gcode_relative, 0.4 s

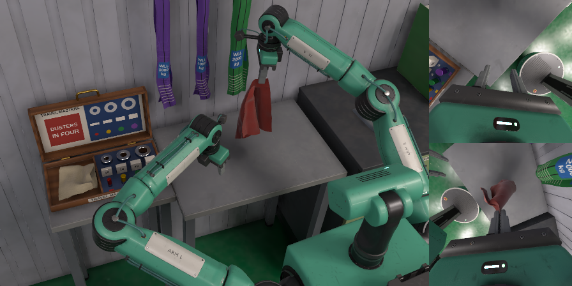R 698 -53 345, 3 6 -100, 93 -36 1, 2. L 567 162 155, 15 -23 -96, -87 -49 -2, 47. Base. Camera -374 606 1282, 65 -30 -70, -40 -92 3

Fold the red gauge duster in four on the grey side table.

T1 G91 G1 X2.2 Y1.3 Z-3.3 A-0.1 B0.2 C9.9 S0.0
T2 G91 G1 X-8.4 Y-21.3 Z9.7 A-8.0 B-4.1 C5.1 S46.6
